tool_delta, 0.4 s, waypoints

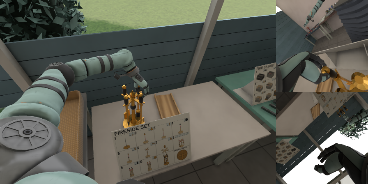R 618 393 80, 73 2 68, -68 5 73, 16, tips 13 25 105, 20 54 105, 6 53 105. L 15 494 495, 0 100 -1, -87 1 49, 17, tips 13 -24 104, 20 -54 105, 6 -52 105. Base. Head 32 44. Camera 830, 0 69 72, 100 0 0

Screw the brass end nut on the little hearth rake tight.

R500500500500500500499t500500500i500500500m500500500 L500500500499500515505t500503500i500497500m500497500 B500500500 E499500
